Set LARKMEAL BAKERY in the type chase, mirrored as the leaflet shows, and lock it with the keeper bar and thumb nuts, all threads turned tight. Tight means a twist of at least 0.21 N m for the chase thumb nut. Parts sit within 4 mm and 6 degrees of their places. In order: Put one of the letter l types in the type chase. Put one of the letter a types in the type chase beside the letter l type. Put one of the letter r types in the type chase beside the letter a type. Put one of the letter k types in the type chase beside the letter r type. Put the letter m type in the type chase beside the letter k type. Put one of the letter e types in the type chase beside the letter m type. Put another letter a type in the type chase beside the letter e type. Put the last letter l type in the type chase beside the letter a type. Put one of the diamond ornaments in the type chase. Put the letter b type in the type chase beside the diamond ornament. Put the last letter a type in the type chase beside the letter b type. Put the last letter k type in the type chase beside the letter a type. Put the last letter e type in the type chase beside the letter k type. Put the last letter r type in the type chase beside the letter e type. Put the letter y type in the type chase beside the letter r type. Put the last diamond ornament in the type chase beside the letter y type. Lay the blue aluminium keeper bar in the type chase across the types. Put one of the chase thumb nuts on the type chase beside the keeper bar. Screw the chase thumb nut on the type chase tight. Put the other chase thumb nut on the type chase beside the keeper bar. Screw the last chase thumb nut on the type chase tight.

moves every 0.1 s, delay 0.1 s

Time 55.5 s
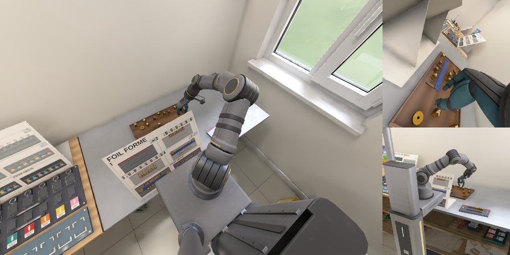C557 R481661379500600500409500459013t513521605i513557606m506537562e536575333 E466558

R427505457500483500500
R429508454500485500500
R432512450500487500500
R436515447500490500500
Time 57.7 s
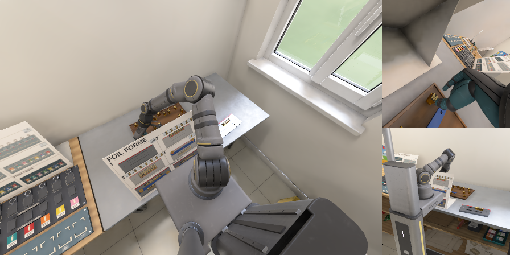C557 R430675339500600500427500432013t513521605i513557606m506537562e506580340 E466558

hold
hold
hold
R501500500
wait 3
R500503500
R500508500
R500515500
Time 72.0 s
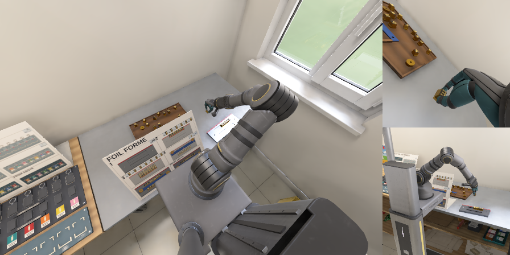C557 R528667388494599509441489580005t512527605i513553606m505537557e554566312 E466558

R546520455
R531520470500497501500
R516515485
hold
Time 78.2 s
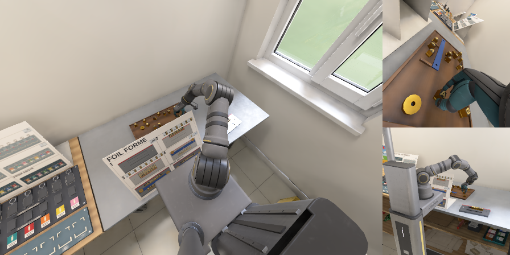C557 R478683393499600500403499477013t513521604i513557605m505537562e524589343 E466558

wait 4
R500499499
hold
hold
hold
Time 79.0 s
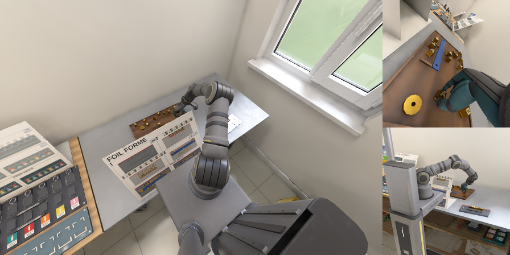C557 R478683392499600500403499477013t513521604i513557605m505537562e524589343 E466558

Rt500502500i500498500
Rt500504500i500496500
Ri500496500
Rt500504500i500495500
Rt499503500i500495500
Rt499501500i500495500
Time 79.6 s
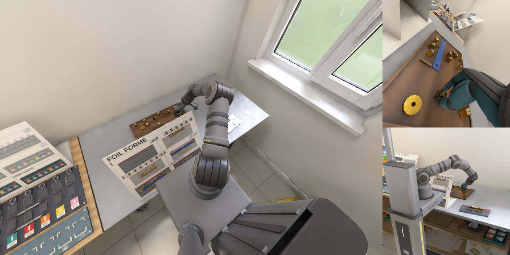C557 R478683392499600500403499477007t513525604i513553605m505537562e524589343 E466558

Rt500502499i500497499
Rt501504499i501496498m500500498
Rt501507498i501495498m500500497
Rt501507499
R500497500m500500497
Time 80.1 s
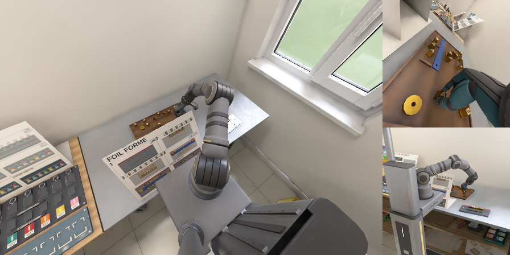C557 R478683392499600500403499477006t513525604i513551605m505537560e524589343 E466558

R500489500t500505499m500500497
R503479499
R519470493500503500500
R538467486500508501500
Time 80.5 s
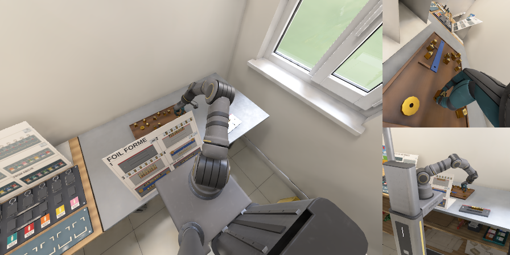C557 R478679392499600500403499477006t513526604i513552605m505537557e524587342 E466558

R559474478500514502500
R572483473499519503500
R579493471499525503500e542471462
R581497470500531504500
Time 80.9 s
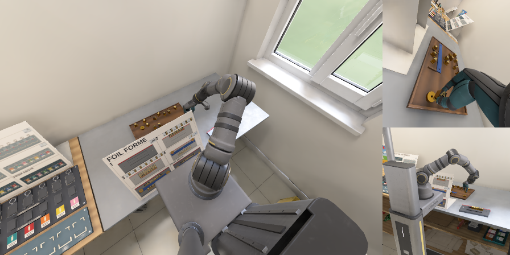C557 R498671385497600501400497494006t513526604i513552605m505537557e535575334 E466558

R580501469500539505500
R580503469501545506500
R577506470502549506500
R570507472502549505500
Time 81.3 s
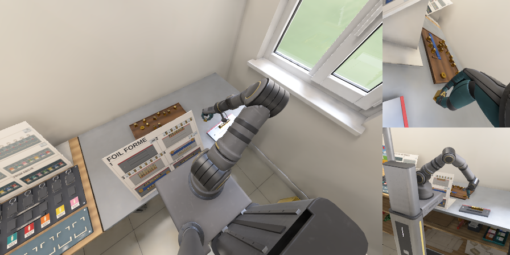C557 R524671375492600504408491538006t513526604i513552605m505537557e550567318 E466558

R554512478502539503500
R535514485501527502500
R517512493501513501500
R506507498
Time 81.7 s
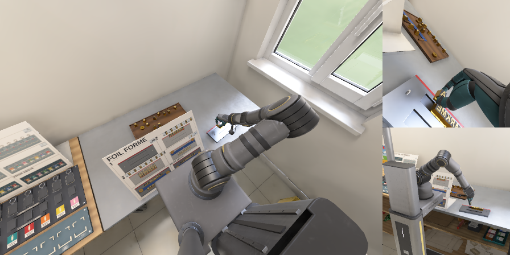C557 R542675369491599510434486573006t513526604i513552605m505537557e561567303 E466558

hold
Rt501506499m500500499
hold
hold
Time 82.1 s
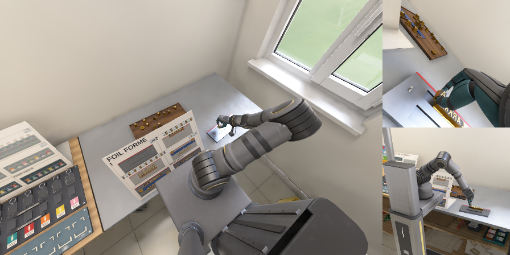C557 R543676368491599511435486575006t513526604i513552605m505537557e563569301 E466558

hold
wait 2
R499500502
hold
hold
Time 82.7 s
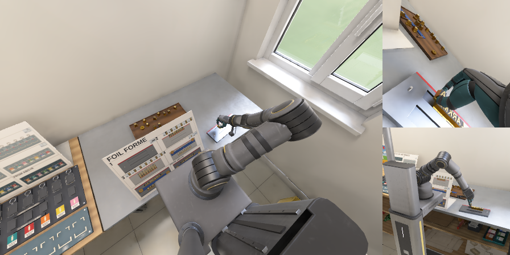C557 R543676369491599511435486575006t513526605i513552605m505537556e563569302 E466558

hold
R500499500
R499502500500501500500
R499507499499502499500
R498512499
R500513500
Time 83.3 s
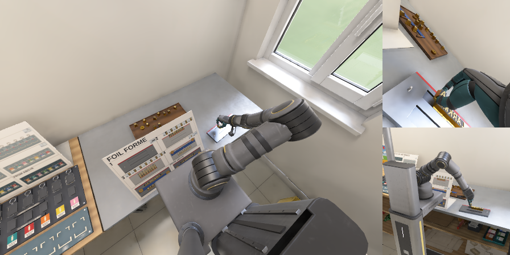C557 R543677369491599511436486575006t513526605i513552605m505537556e563569302 E466558

R501510501500501499500
R501507501
R501503500
R501502499
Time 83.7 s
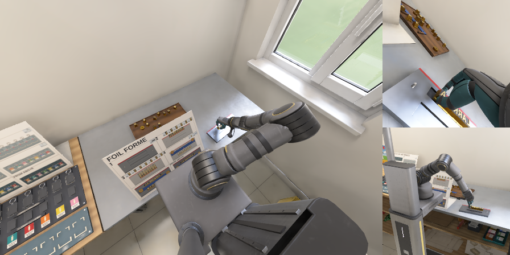C557 R543681368492599510437487576006t513526605i513552605m505537556e565572302 E466558

R500501499498500498500
R498502501494500495500
R497503503491500493500
R498504505491500493500
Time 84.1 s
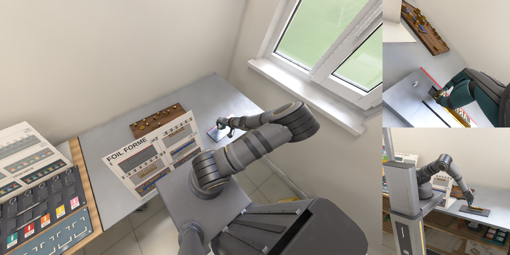C557 R543681368494599508437490577006t513527605i513552605m505537556e565572303 E466558

R499503505494500494500
R500502503
hold
R500501500499500500500
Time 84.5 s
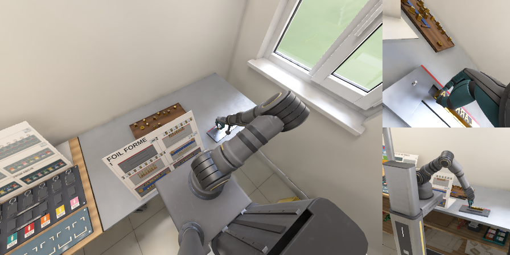C557 R543682369501600500436501577006t513526605i513552605m505537556e559569309 E466558

hold
hold
hold
R500499501t501504499i500496499
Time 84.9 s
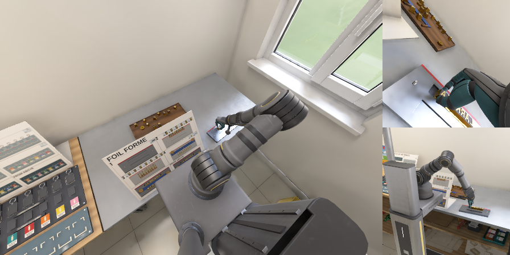C557 R543683369501600499436501577006t513526605i513552605m505537556e559569310 E466558

Rt500501500i500499500
R500498501t500499500i500501500
R499497500t500499500i500501500
R499489500t500498500i500502500
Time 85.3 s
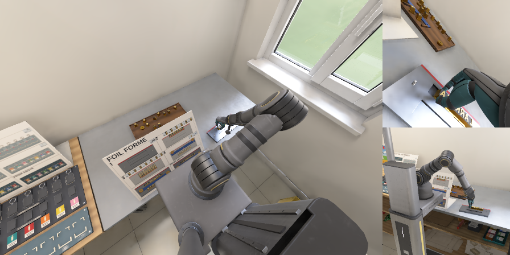C557 R543682369501600499436501577007t513525605i513553606m505537556e559569310 E466558

R496481503500498500500t500497500i500503500
R484473515500488500500t500496500i500504500
R467471530500477500500i500503500m500500502
R450475542500467500500i500501500m500501503
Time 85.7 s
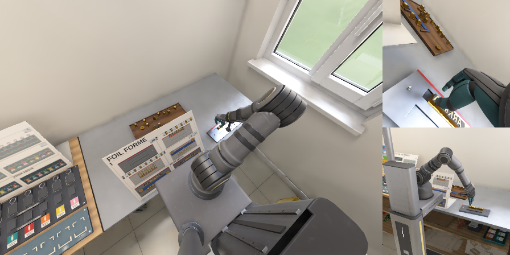C557 R541676372501600500431501573012t513522605i513556606m505537556e555565310 E466558

R438482546500463500500m500501503
R429489541500463501500m500501503
R424493535500467501500m500500502
R420496525500472501500t499500500
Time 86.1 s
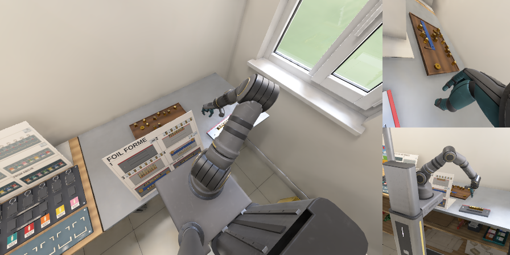C557 R520670386501600500408501538014t513521605i513557606m505538560e544567322 E466558

R417498517500478500500m500500501
R416500508500483500500m500500501
R415501503500486500500
R415502499501489500500
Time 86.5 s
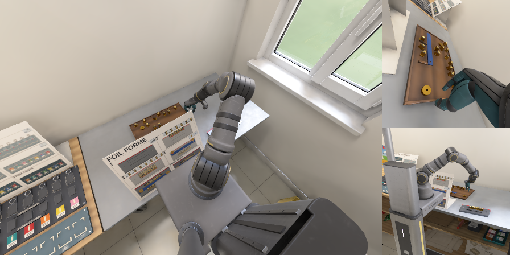C557 R492670391501600500401501513014t512521605i513557606m505537561e533571332 E466558

R415502497501490501500m500499501
R415503495501492501500
R416504493500493501500
R417505492500494500500
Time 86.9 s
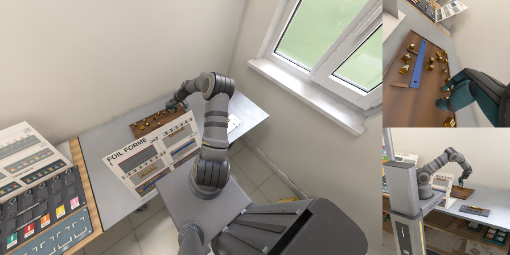C557 R464670390500600500400500501013t512521605i513557606m505537562e520575337 E466558

R422505492500494500500
R438509493
R458512495
R479510498501499501500
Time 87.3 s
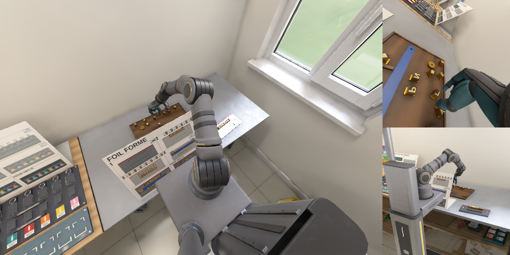C557 R439673387501600500400501495013t512521605i513557606m505536562e505581340 E466558

R492505499
hold
hold
R501500500500500500500
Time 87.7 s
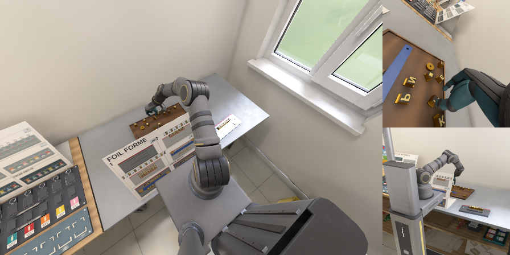C557 R435675387500600500400500494013t512521605i513557606m505536562e502584341 E466558

hold
R501503501
R501507502
R501514503
R501520504499499500500
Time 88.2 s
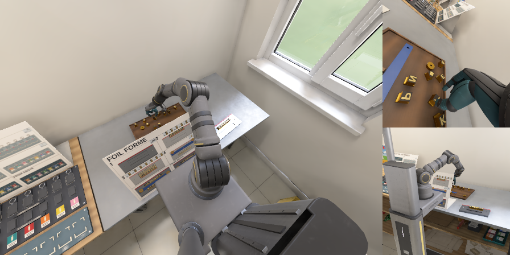C557 R436676387500600500400500494013t512521605i513557606m505536562e502585341 E466558

R501519503
R501515502
R501508500
hold
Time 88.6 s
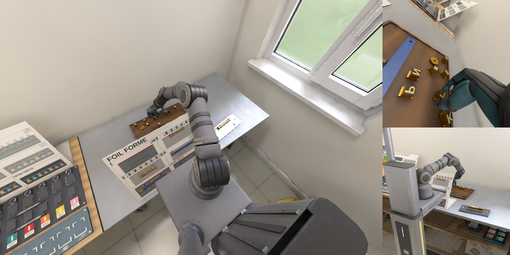C557 R436682388500600499400500493013t512521605i513557606m505536562e501590342 E466558

hold
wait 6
R501499499t500506500i500494500
hold
Rt500506500i500494500
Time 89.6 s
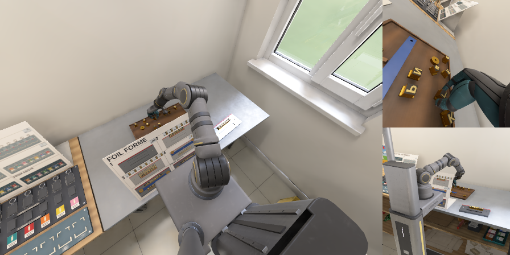C557 R436683388500600500400500493010t512523605i513555606m505536562e501591343 E466558

R500500500t500506500i500493500
Rt500504499i500495499
Rt501506498i501494498m500500498
Rm500500497
hold
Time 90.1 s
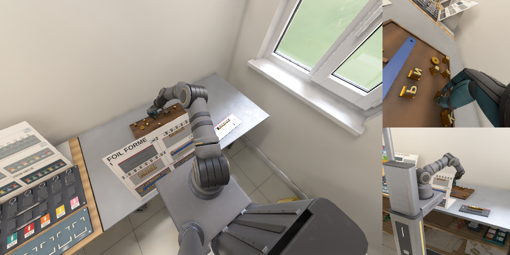C557 R436683388500600500400500493006t512526605i513551606m505537561e501590343 E466558

R500494500m500500497
R500484500
R511474501500501500500e506478494
R530468502500502500500e519468491
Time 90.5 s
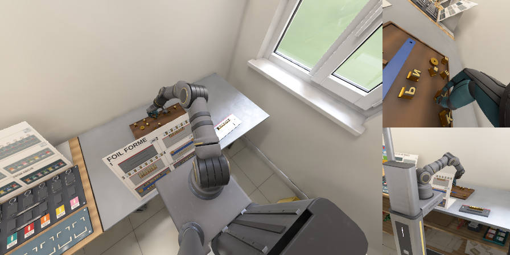C557 R436680388500600500400500493006t513526605i513552606m505537558e501589342 E466558

R553471504500504501500e533466491
R571479505500505501500
R580488505500506501500
R584493505500507501500
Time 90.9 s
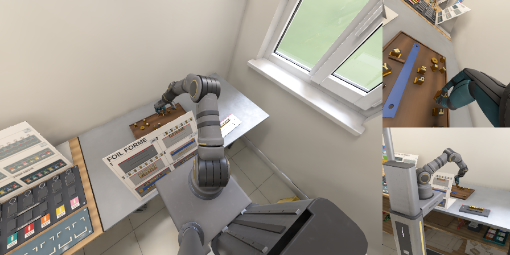C557 R453672389499600500400499498006t513526605i513552606m505537558e510579340 E466558

R584495504499508501500
R585496502499509501500
R584497499499510501500
R584497496500512502500
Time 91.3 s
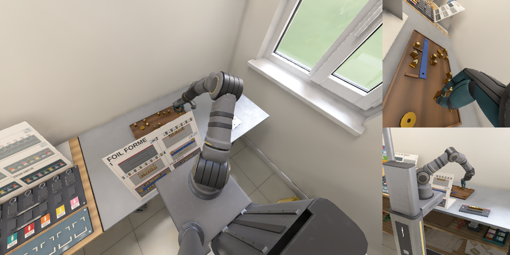C557 R482670390498600500400498507006t513526605i513552606m505537558e526574336 E466558

R583498489500516502500
R582500483500520503500
R579502473501525503500
R575505465501530504500
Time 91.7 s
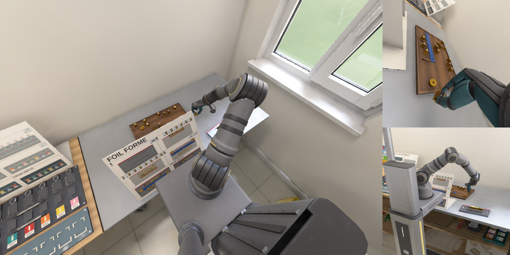C557 R510670387495600501404495526006t513526605i513552606m505537558e540570328 E466558

R569507456502534504500
R563509449502538505500
R550511452503534504500e532495446
R534515463502526503500
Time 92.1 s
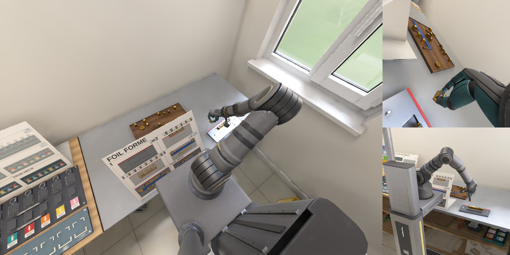C557 R533672372491599507422489562006t513526605i513552606m505537558e554566312 E466558

R518514479501515501500
R508510491
hold
hold
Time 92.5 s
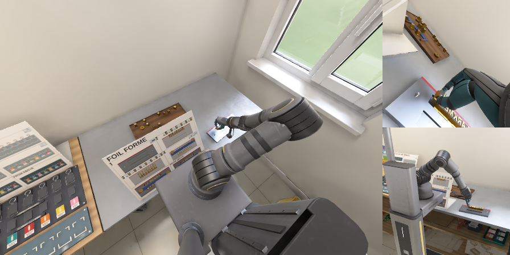C557 R540676365491599510435486575006t513526605i513552606m505537558e561567301 E466558

R499500501500500500500
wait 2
R499504502503501500500
R498509502505502499500
R499512503505502499500
